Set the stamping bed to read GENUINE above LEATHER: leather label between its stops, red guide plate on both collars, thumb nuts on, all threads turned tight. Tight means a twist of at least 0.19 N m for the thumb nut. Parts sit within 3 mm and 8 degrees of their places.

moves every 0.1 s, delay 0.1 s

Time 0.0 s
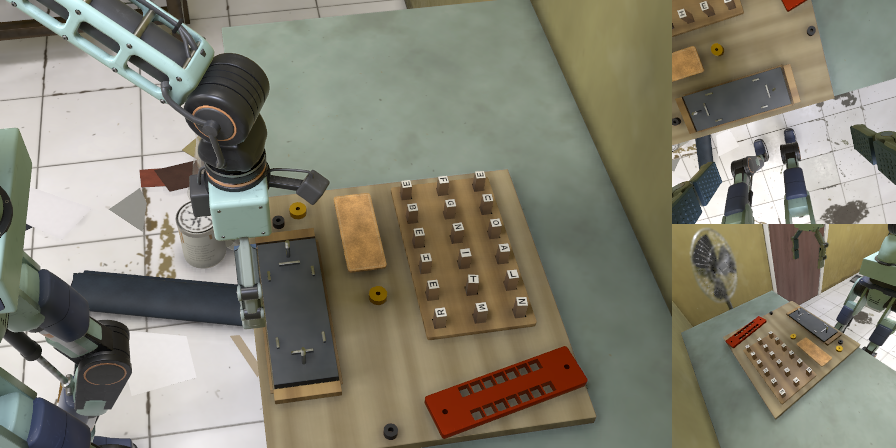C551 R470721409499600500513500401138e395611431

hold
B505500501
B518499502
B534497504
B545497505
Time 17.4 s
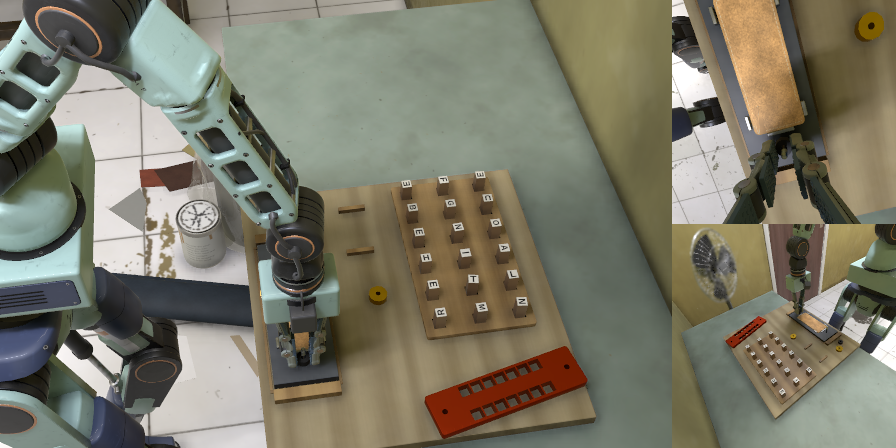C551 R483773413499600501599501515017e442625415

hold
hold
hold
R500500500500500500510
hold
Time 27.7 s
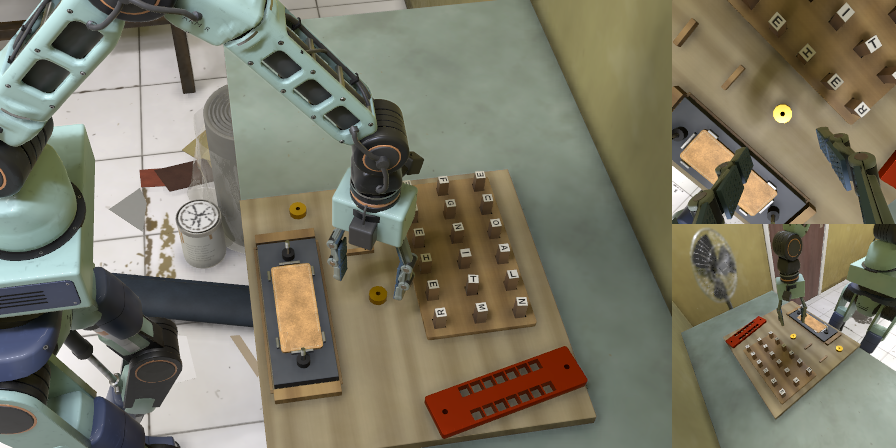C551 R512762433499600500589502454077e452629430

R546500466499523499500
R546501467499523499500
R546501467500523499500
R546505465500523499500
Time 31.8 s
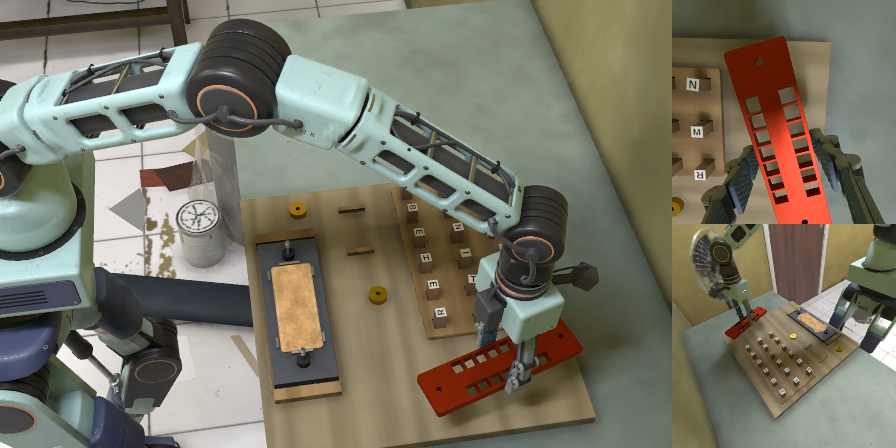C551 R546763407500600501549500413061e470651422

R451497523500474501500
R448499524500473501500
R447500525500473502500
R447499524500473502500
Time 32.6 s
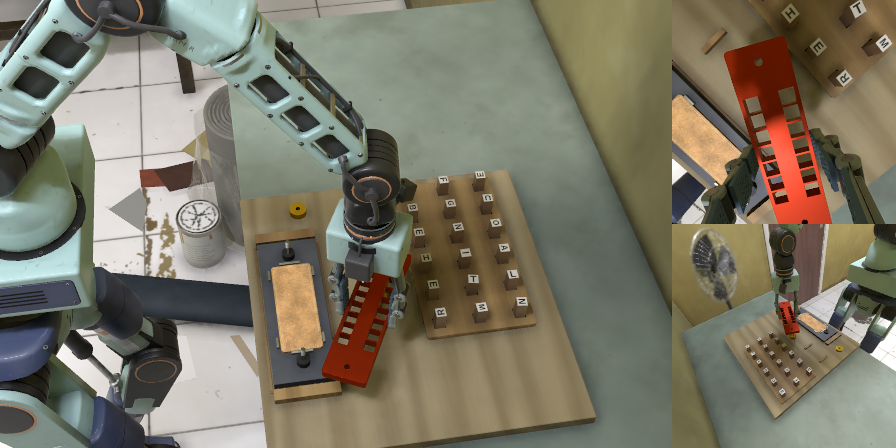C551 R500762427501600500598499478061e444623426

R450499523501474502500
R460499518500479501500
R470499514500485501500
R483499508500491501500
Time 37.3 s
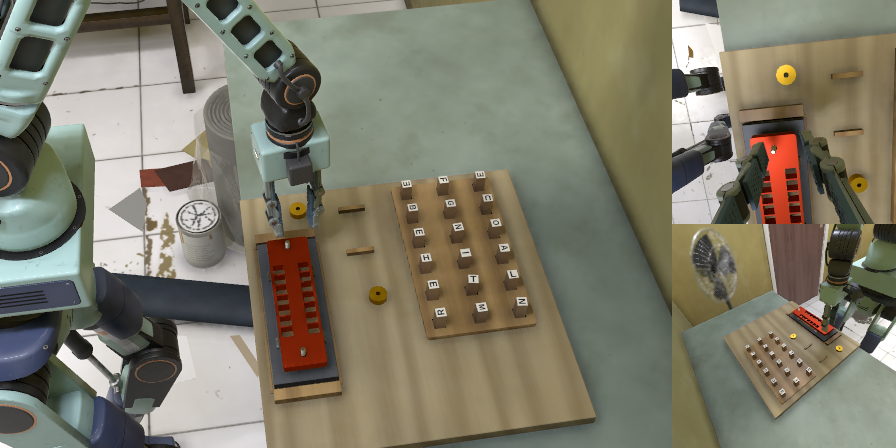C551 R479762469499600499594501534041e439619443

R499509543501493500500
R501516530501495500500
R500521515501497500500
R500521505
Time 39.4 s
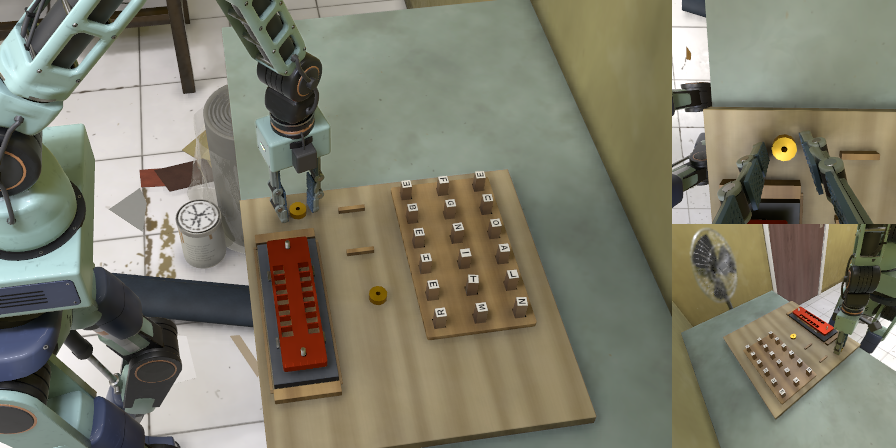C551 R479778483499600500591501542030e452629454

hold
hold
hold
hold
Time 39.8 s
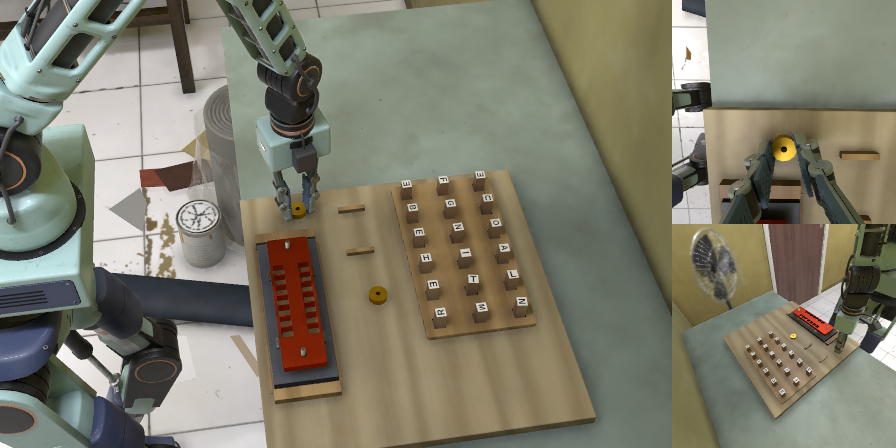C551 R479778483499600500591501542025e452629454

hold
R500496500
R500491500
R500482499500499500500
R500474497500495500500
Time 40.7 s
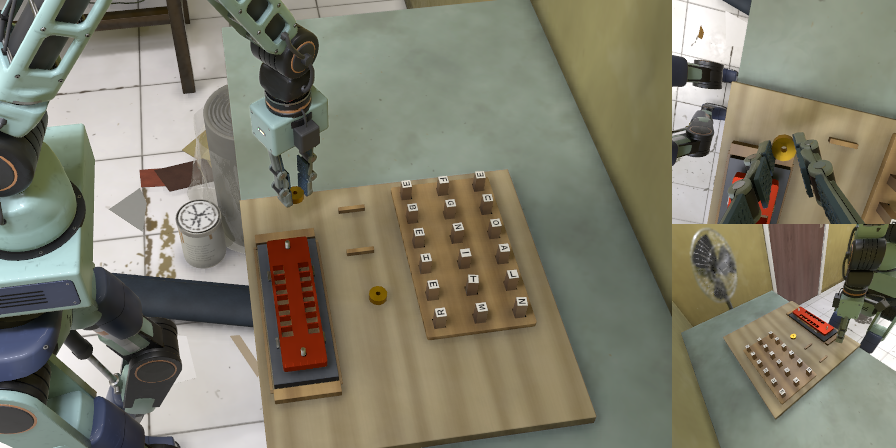C551 R479763478500600500575500566025e443621445

R497498474500450501500
R497499474500450500500
R496500475500451500500
R497501476500452500500
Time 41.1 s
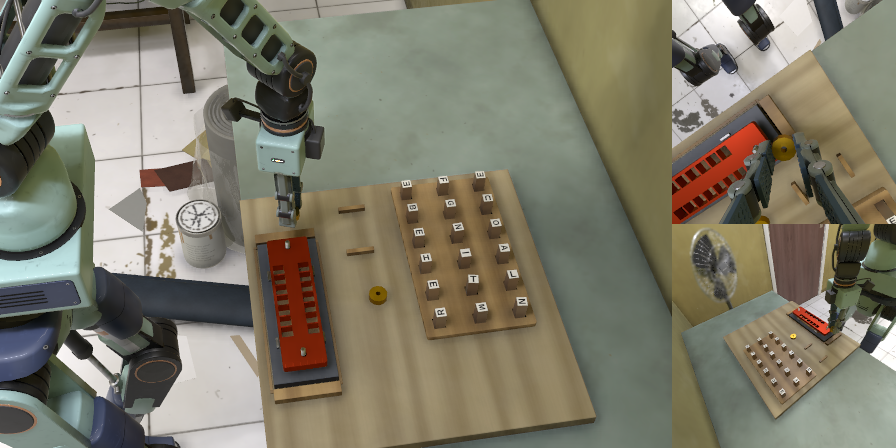C551 R477762466499600500500500600025e441621429

R498501480500461500500
R499500485500472500500
R499500492499483500500
R499500497499493500500
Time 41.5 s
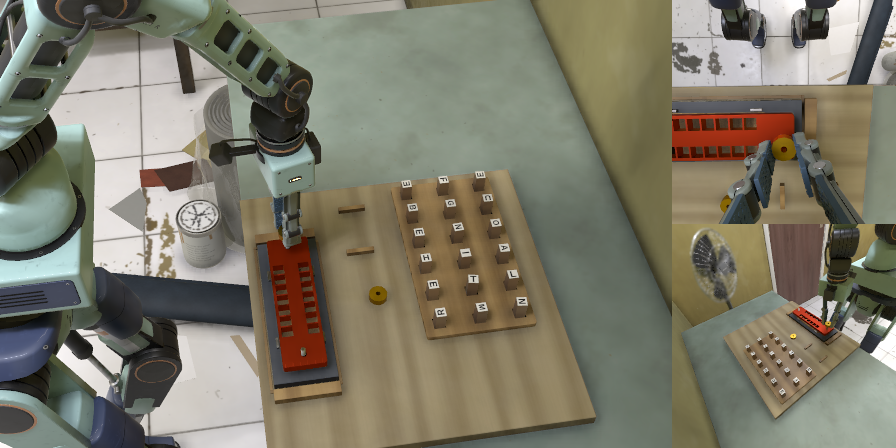C551 R476762459499600500458499591025e440622422

hold
hold
R500503500501500500500
R500507500
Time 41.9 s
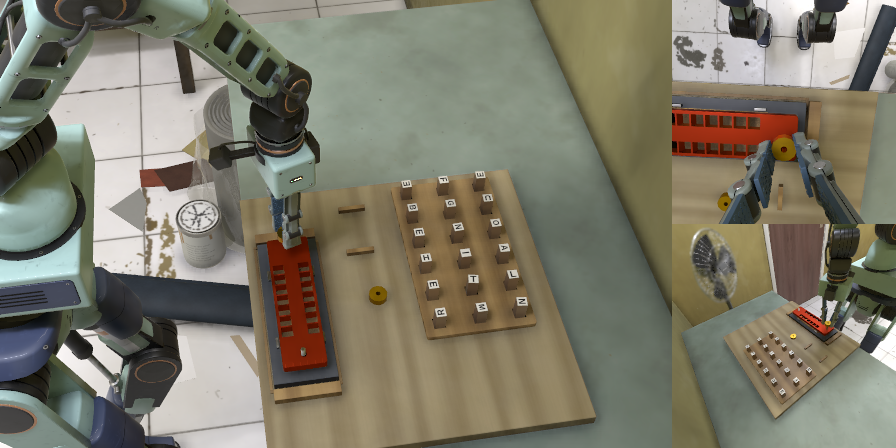C551 R476763459499600500454499589025e441622421

R500508500
R500507500
R500506500
R500506500
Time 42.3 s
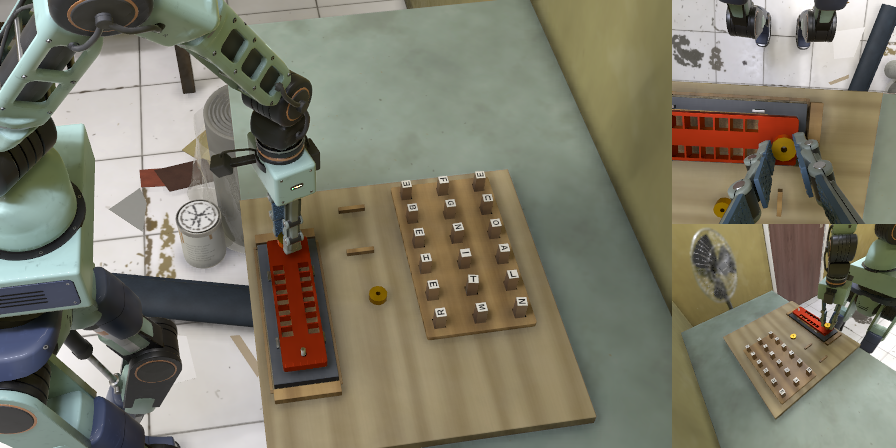C551 R476766459499600500454499589025e443623421

R500506500
R500504500
hold
hold
R500502500500507500500
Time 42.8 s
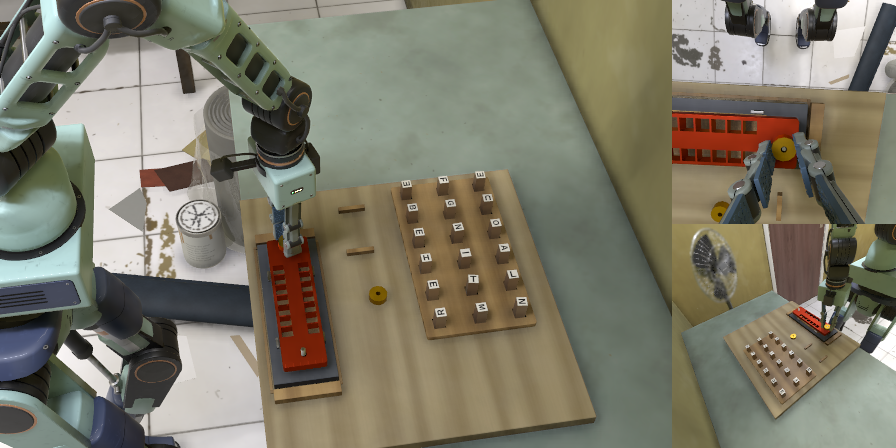C551 R476768459499600501455499589025e445624422

R500502500500516500500
R500502500500531500500
R500502500499544500500
R500502500499551500500
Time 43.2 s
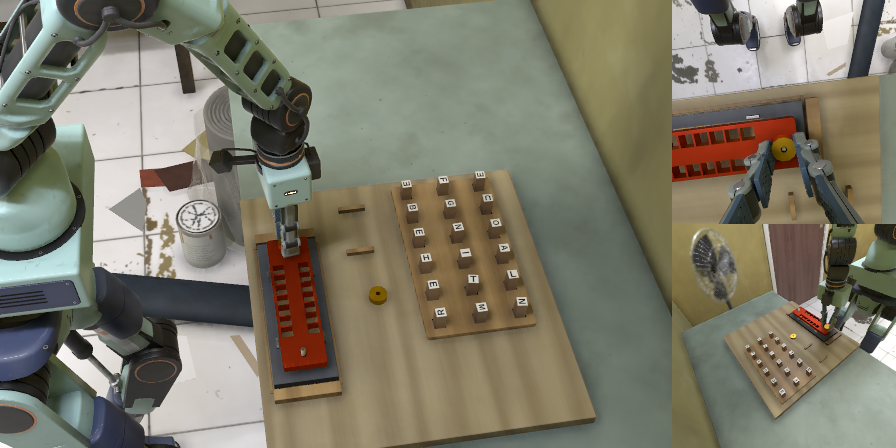C551 R476768459499600501488499599025e444623427

R500502500500554500500
R500502500500555500500
R500502500500554500500
R500502500500556500500
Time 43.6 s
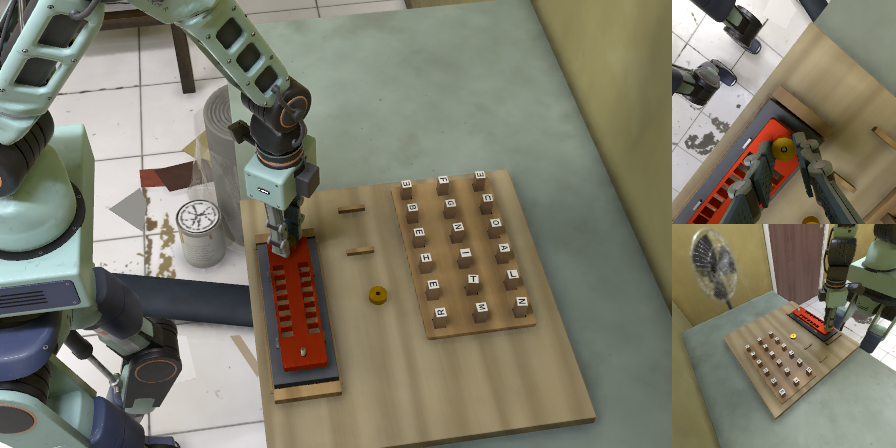C551 R476768459499600500563500578025e442621434

R500502500500556500500
R500501500500555500500
R500501500500555500500
R500501500500555500500
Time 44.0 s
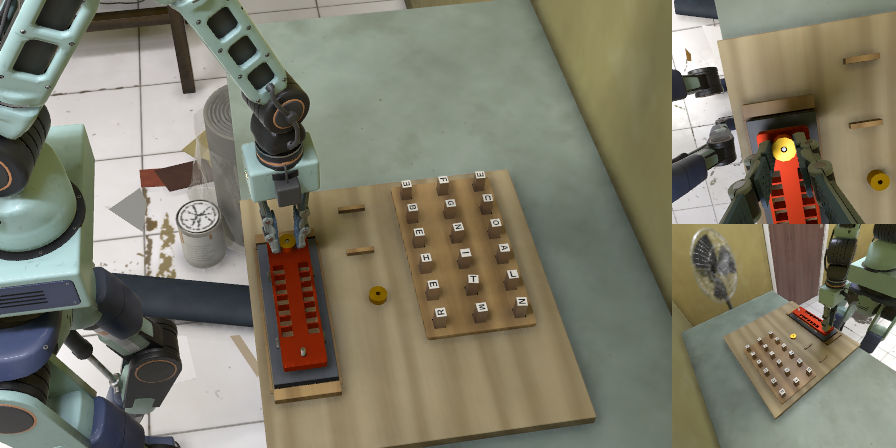C551 R476768459500600500600500505025e440619442

R500501500500554500500
R500501500500555500500
R500501500500554500500
R500501500500554500500
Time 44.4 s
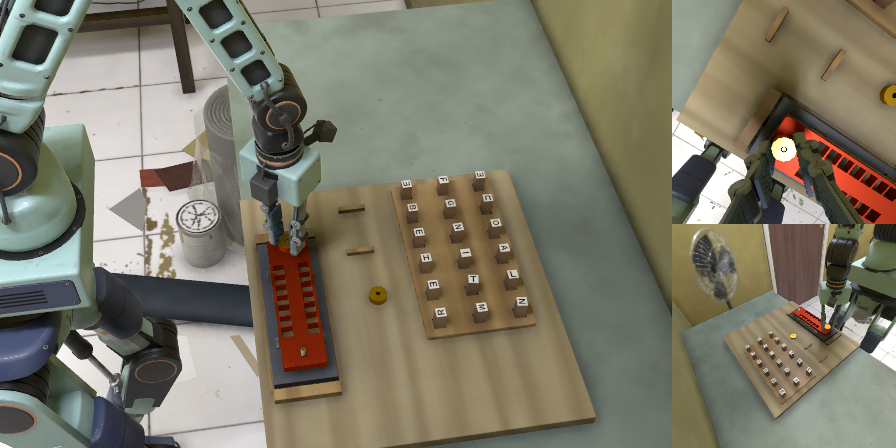C551 R476768459500600500572500430025e439619449

R500501500500554500500e497501519
R500501500500555500500
R500501500500555500500
R500501500500555500500
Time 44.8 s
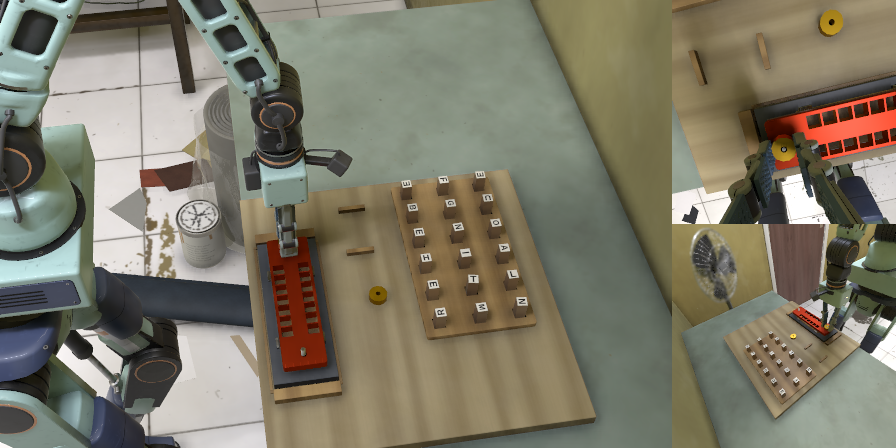C551 R476768459499600499498499400025e437619456

R500501500500555500500
R500501500500555500500
R500501500500554500500
R500501500500555500500
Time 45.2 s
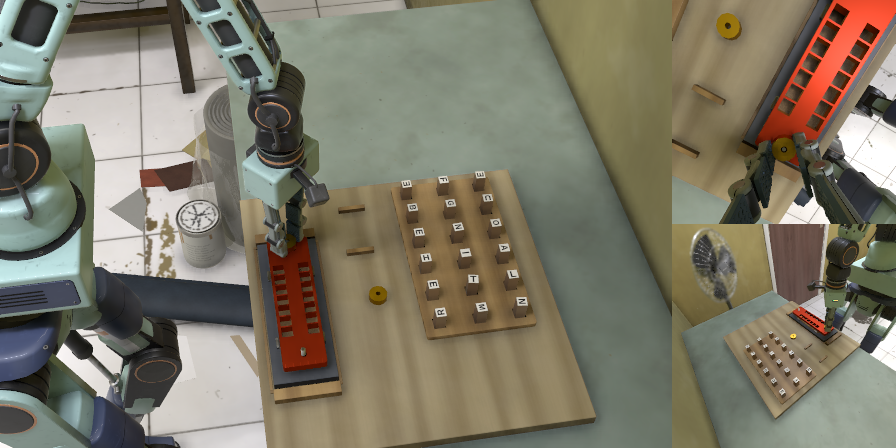C551 R476768459499600500425499434025e436620463

R500501500500555500500
R500501500500553500500
R500501500500554500500
R500501500500554500500
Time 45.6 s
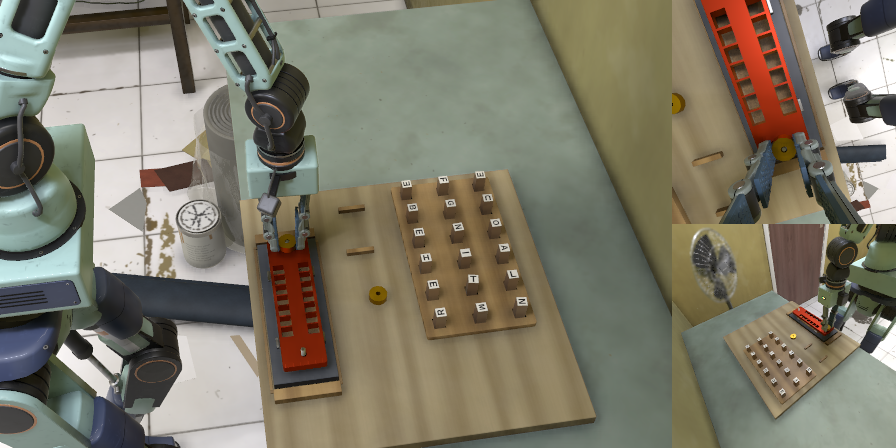C551 R476768459499600500401499511025e435622471

R500501500500554500500
R500501500500554500500
R500501500500553500500
R500501500500554500500
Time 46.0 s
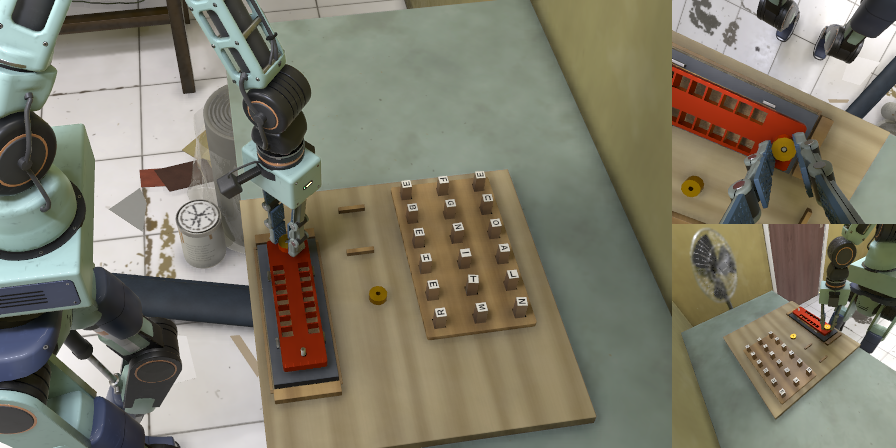C551 R476768459499600500432499573025e433624477

R500501500500549500510
R500501500500537500500
R500501500500522501500e498507513
R500500500500510500500
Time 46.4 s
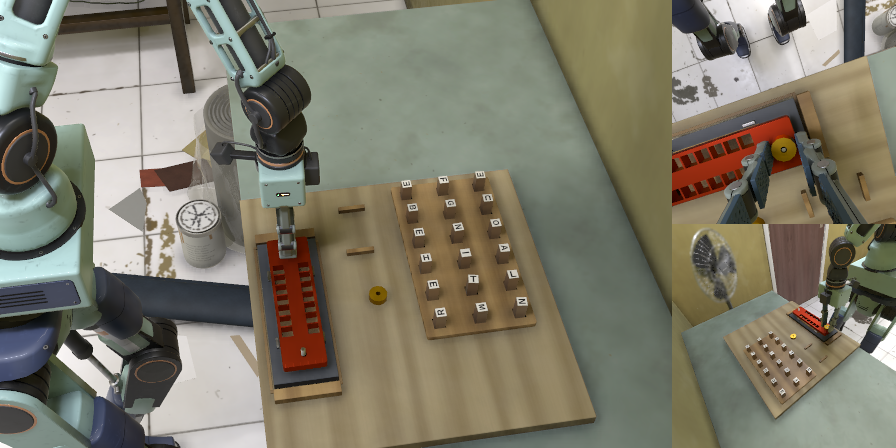C551 R476768459499600500501500600035e432628486

hold
hold
hold
hold
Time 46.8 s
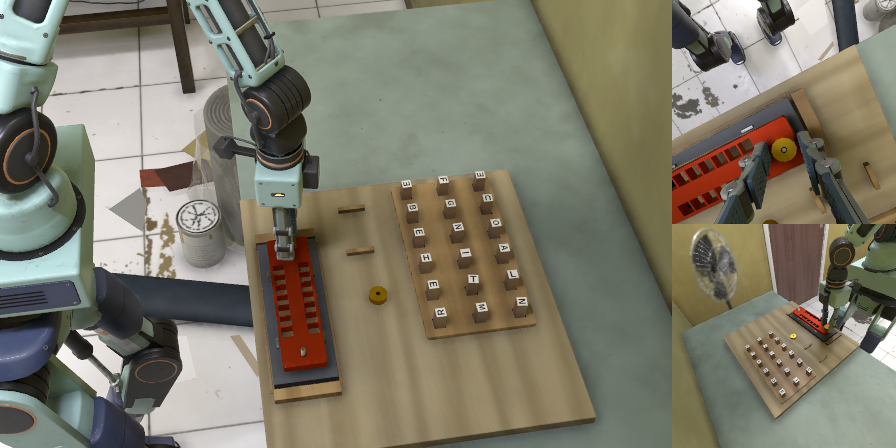C551 R476768459499600500506500600035e431628486

hold
R500500500500493500500
R500500500500484500500
R500500500500469500500
R500500500500455500500
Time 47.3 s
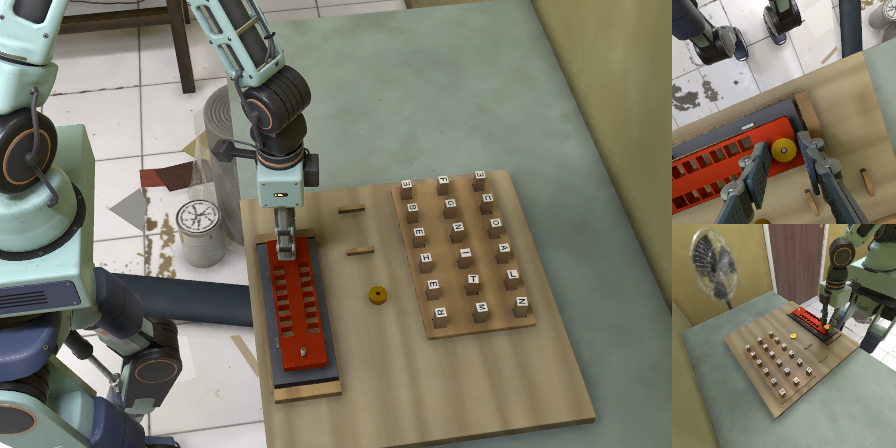C551 R476768459499600500488500599035e432627483

R500500499500449500500
R500500500500447500500
R500500500500446500500
R500500500500447500500
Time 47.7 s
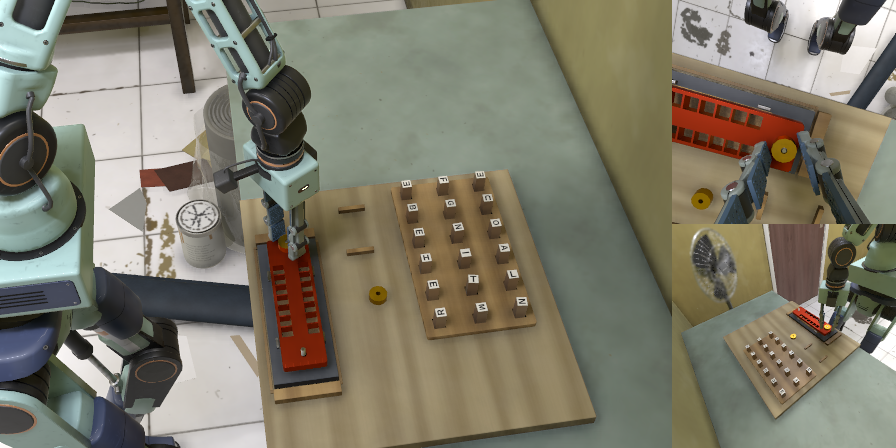C551 R476768459499600500421499562035e434623475

R500500500500446500500
R500500500500446500500
R500500500500445500500
R500500500500446500500
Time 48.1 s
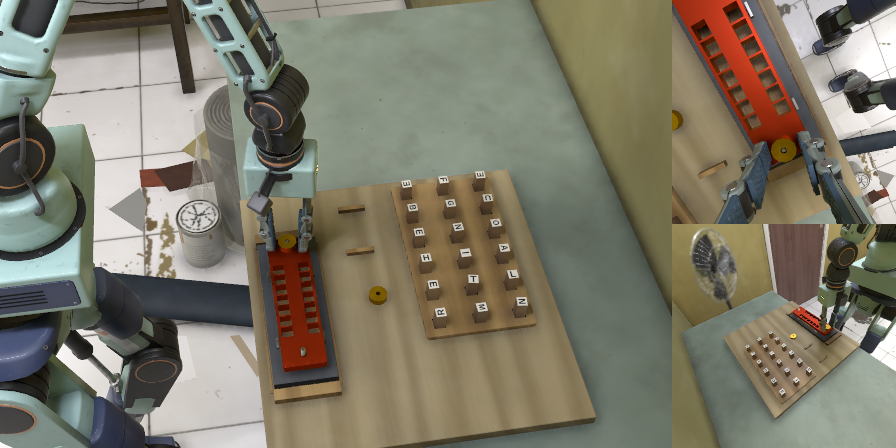C551 R476768459499600500400499494035e435621468

R500500500500447500500
R500499500500446500500
R500499500500447500500
R500500500500446501500
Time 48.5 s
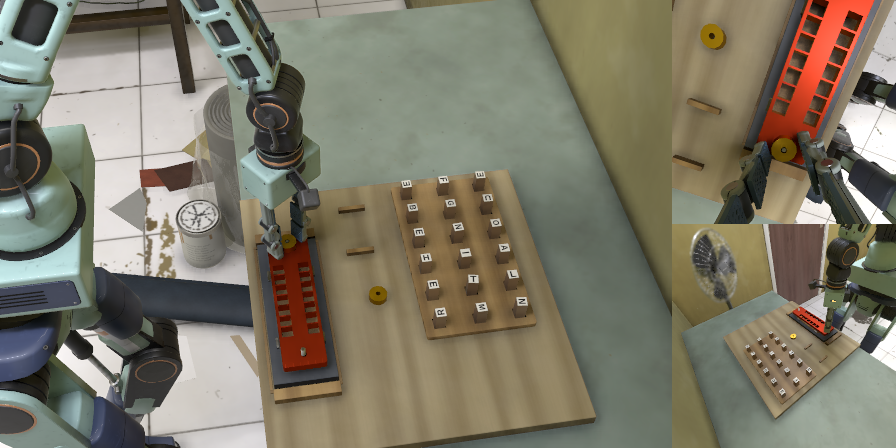C551 R476768459500600500446499416035e437620459

R500501500500447501500
R500500500500445500500
R500500500500446500500
R500500500500446500500
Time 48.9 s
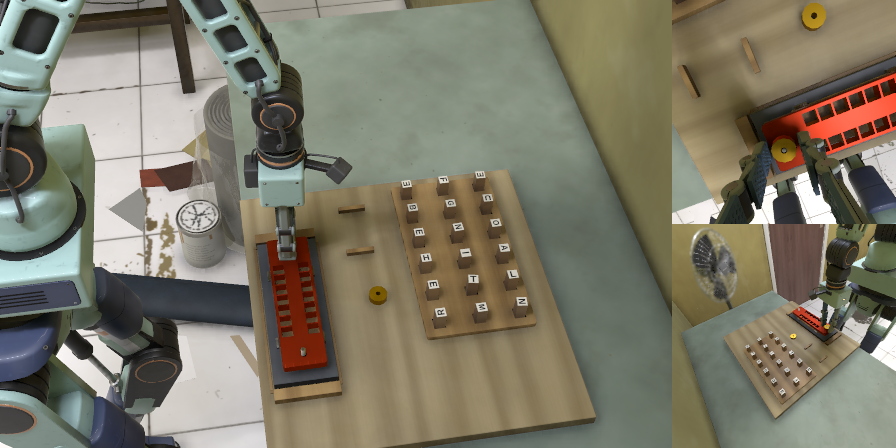C551 R476768459499600499524500403035e438619453

R500500500500447500500
R500500500500446500500
R500500500500446500500
R500500500500447501500
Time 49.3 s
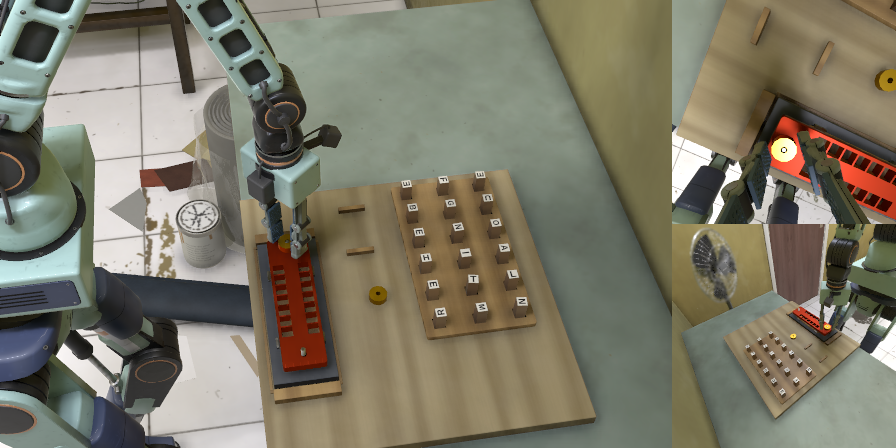C551 R476768459500600500583500444035e439619447

R500500500500446501500
R500500500500447500500
R500500500501446500500
R499500500500446500500
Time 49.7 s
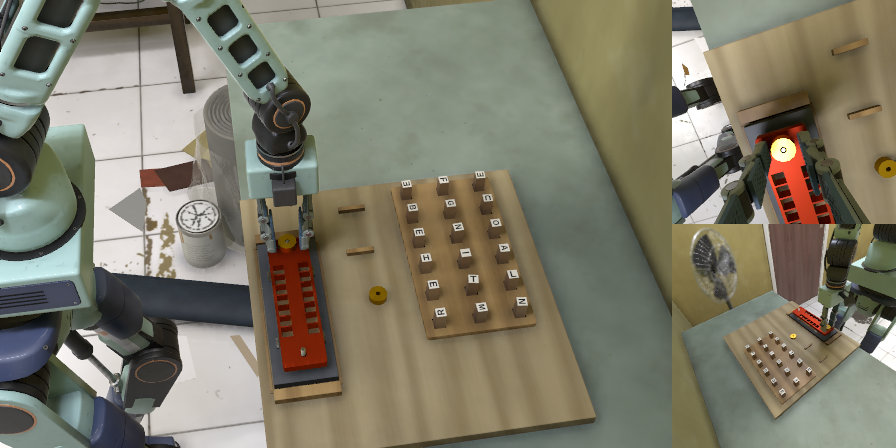C551 R476768459499600500598501521035e441620440

R500500499500446500500
R500500500500446500500
R501500500500446500500
R500501500500446500500
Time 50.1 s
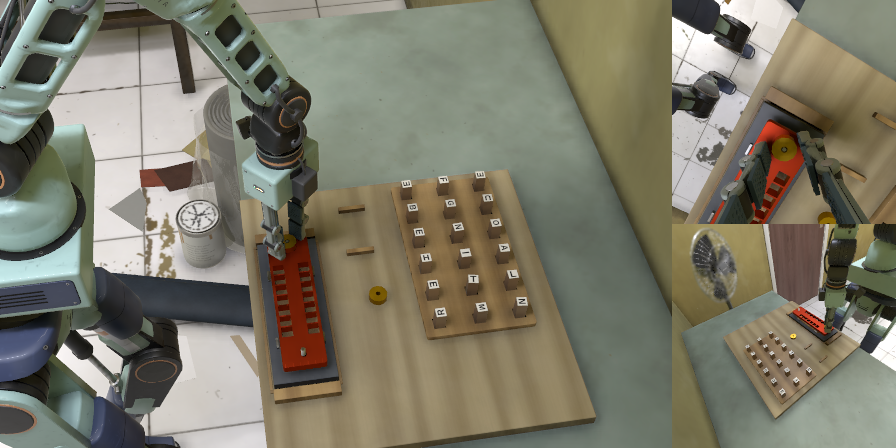C551 R476768459499600500541500591035e443622431

R500500500500447500500e504505484
R499500500500451500465
R500500500500463500500
R500500500500480500500
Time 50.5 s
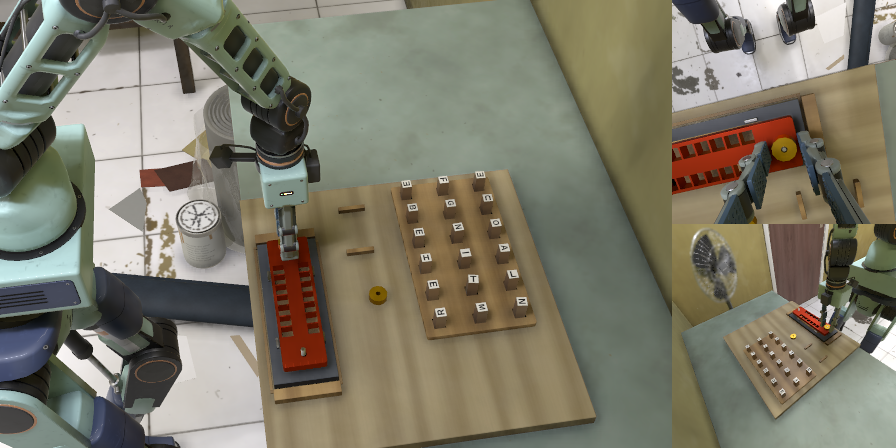C551 R476768459500600500467500594033e444624424

R500500500500496500500
R500500500500512500500
R500500500500531500500
R500500500501546500500
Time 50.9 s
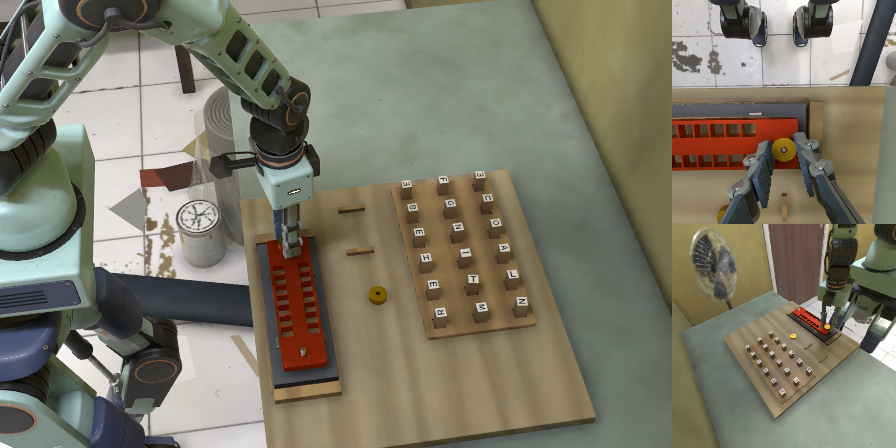C551 R476768459499600500471500596026e444623426

R500500500500551500500
R500500500500554500500
R500500500501553500500
R500500500500553500500
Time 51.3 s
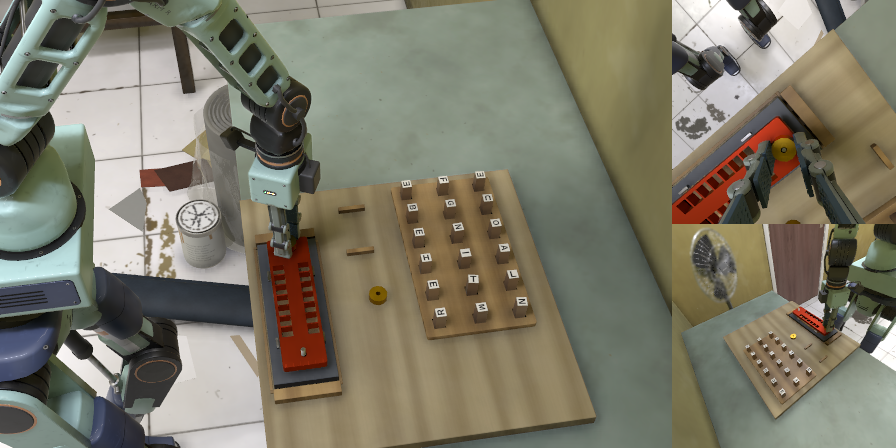C551 R476768459499600500538500592026e443621432

R500500500500554500500
R500500500500553500500
R500500500500553500500
R500500500500553500500
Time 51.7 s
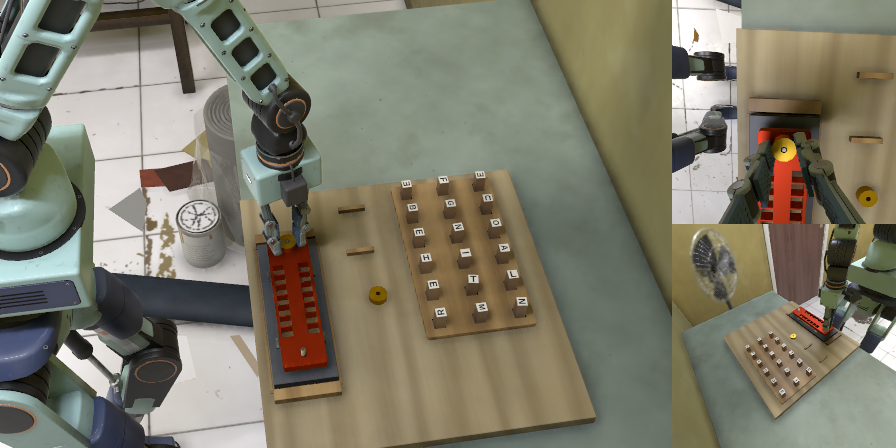C551 R476768459499600500594501535026e441620439

R500500500500554500500
R500500500500554500500
R500500500500553500500
R500500500500554499500
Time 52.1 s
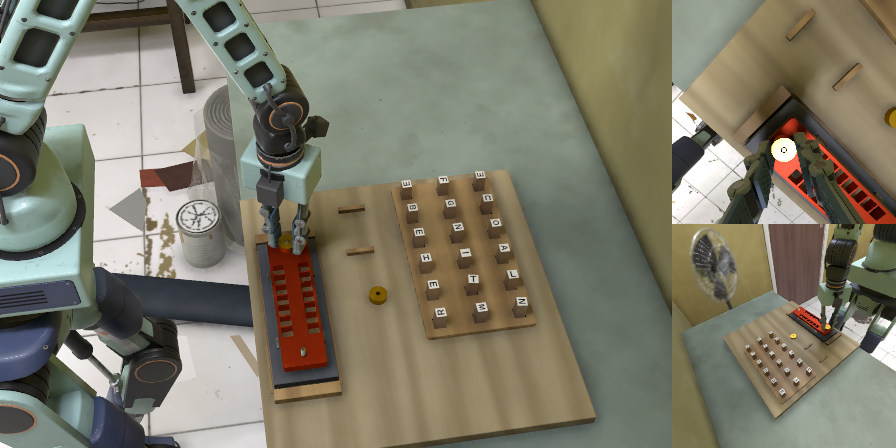C551 R476768459499600500584501446026e440619447

R500500500500554500500
R500500500500553500500
R500500500500554500500
R500500500500553500500e496501520
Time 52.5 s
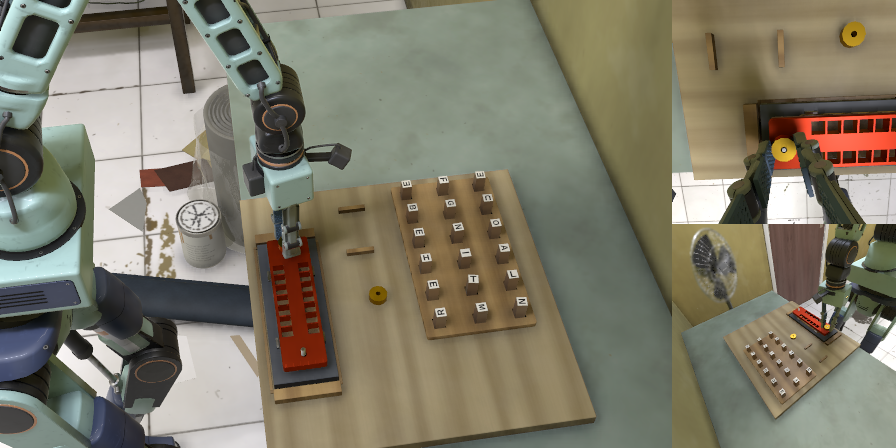C551 R476768459499600500517500402026e438619454

R500500500499553500500
R500500500500554500500
R500500500500554500500
R500500500500554500500
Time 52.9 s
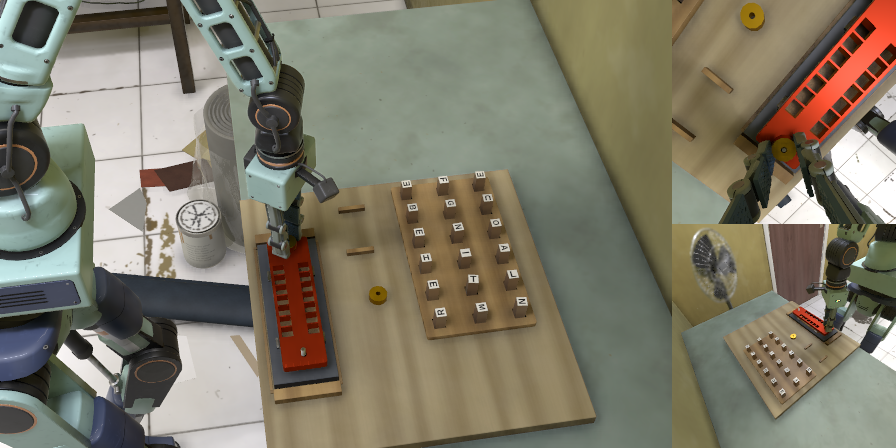C551 R476768459499600500439499420026e437620462

R500500500500553500500
R500500500500554500500
R500500500500555500500
R500500500500554500500
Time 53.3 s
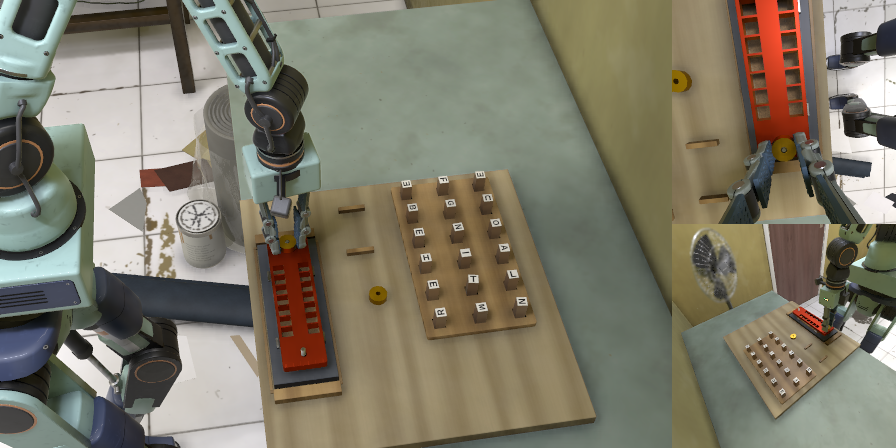C551 R476768459499600500400499491026e435622469

R500500500500553500500
R500500500500553500500
R500500500500554500500
R500500500500553500500
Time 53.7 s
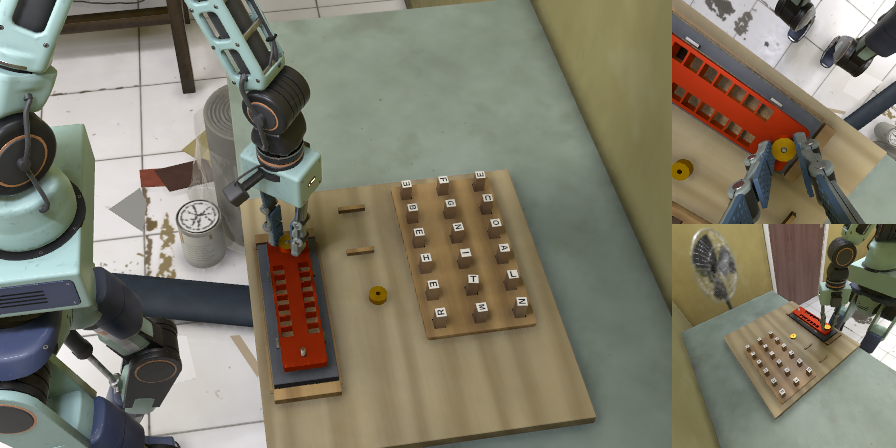C551 R476768459499600500426499567026e433624477

R500500500500552500500
R500500500500549501510
R500500500500536500509
R500501500500521500500
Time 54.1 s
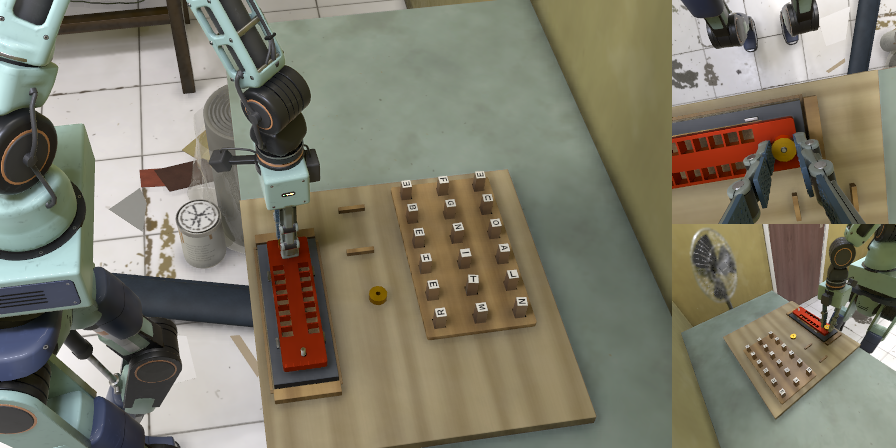C551 R476768459499600500492500600032e432628485

R499501500500510500500
R500500500500503500500
hold
hold
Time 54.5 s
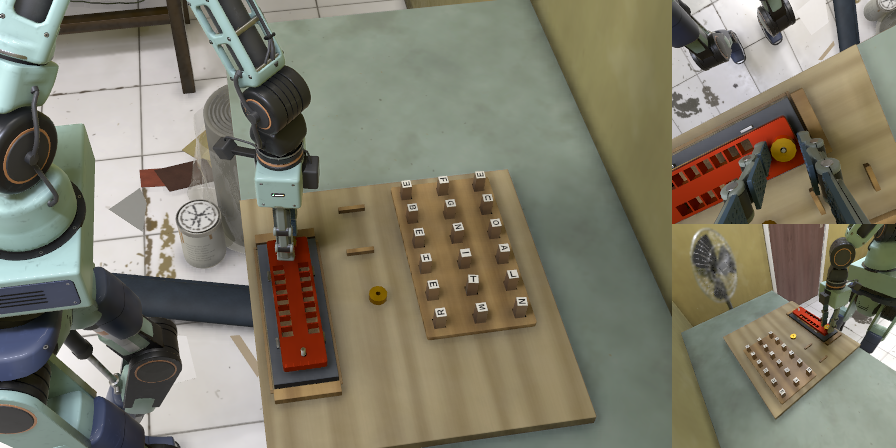C551 R476768459500600500506500600035e431628486

hold
hold
R500500500500493500500
R500500500500484500500
R500500500500469500500
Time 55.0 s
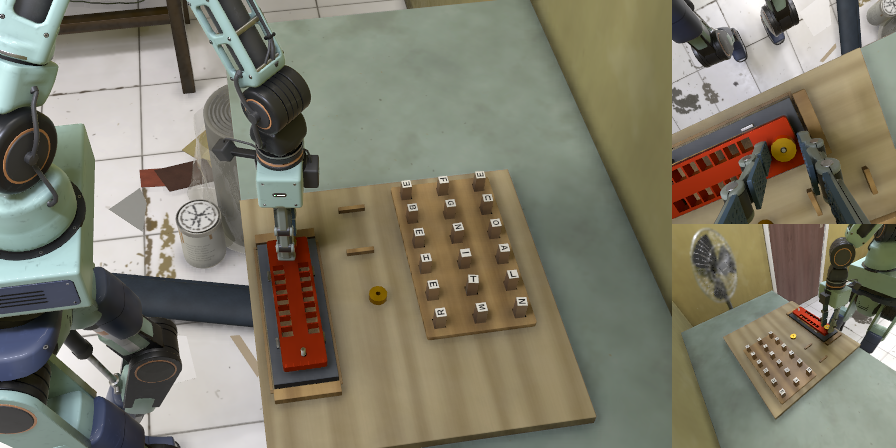C551 R476768459500600500498500600035e432628486

R500500500500455500500
R500500500500448500500
R500500500500448500500
R500500500500446500500
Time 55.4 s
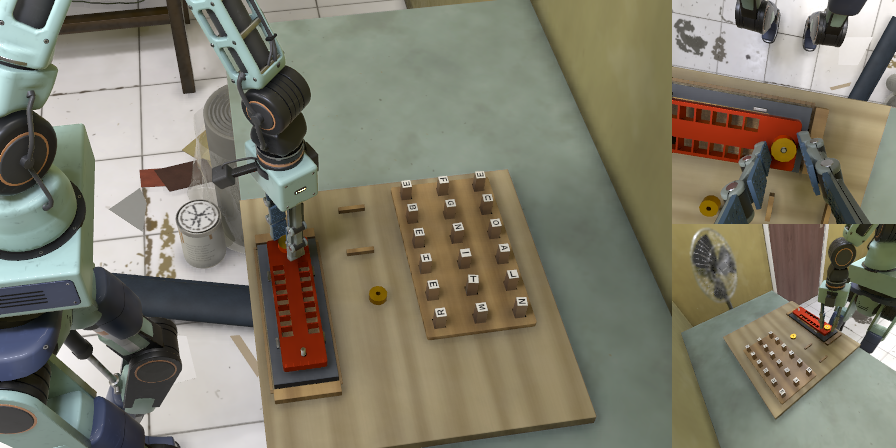C551 R476769459499600500428499570035e434624477

R500500500500446500500
R500500499500445500500
R500499500500445500500
R500499500500446500500
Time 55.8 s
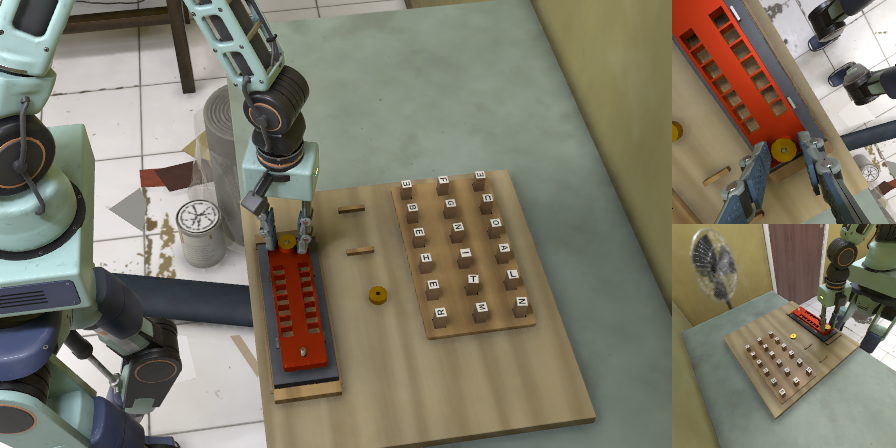C551 R476768459499600500400499494035e435621468

R500500500500447500500
R500501500500446500500
R500500500500447500500
R500499500500447500500
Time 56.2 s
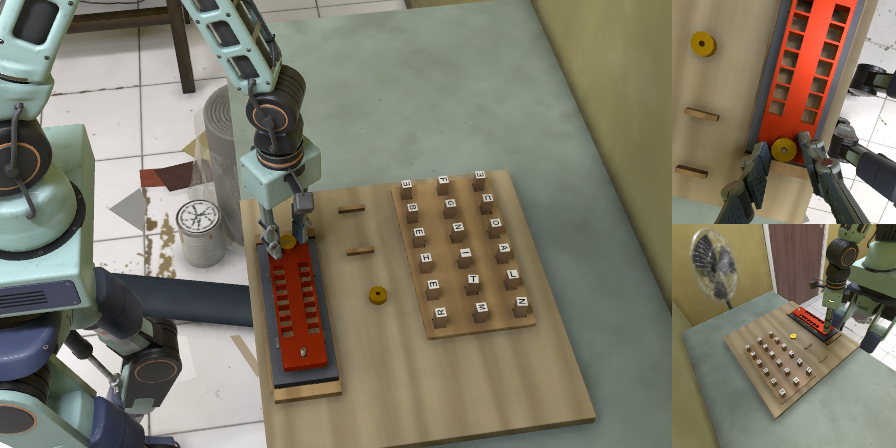C551 R476768459499600500436499423035e437620461

R500500500500446500500
R500500500500447500500
R500500500500445500500
R500500500500446500500
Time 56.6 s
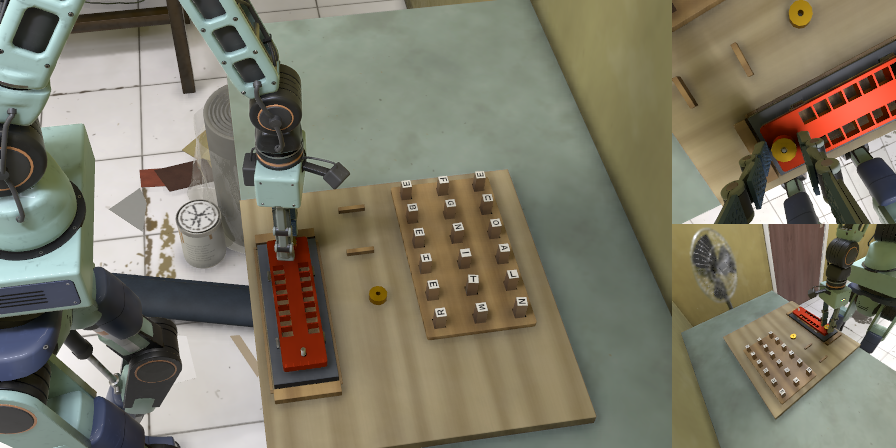C551 R476768459500600500513500401035e438619454

R500500500500446500500
R500500500500446500500
R500500500500446500500
R500500500500446500500
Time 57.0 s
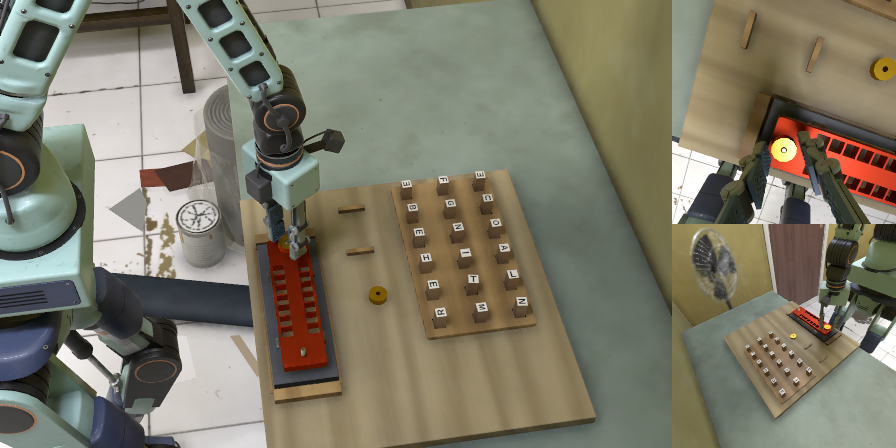C551 R476768459500600500582500443035e440619447

R500500500500447500500
R500500500500448500500
R500500500500447500500
R500500500500446500500e503502488
